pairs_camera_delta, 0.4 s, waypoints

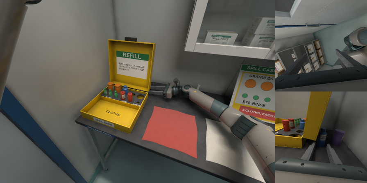R 100 -12 844, -87 -3 50, 44 -54 72, 50. L -291 -63 -176, -22 97 -8, 37 16 92, 128. Base. Head -2 36. Camera 512, 0 -81 -59

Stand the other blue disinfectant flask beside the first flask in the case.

R: position x=-31 y=-8 z=+11 | L: position x=+0 y=+0 z=+0 rotation rx=+0.0 ry=+0.0 rz=-0.1 | base forward=+0 left=+0 turn_left=+0.0
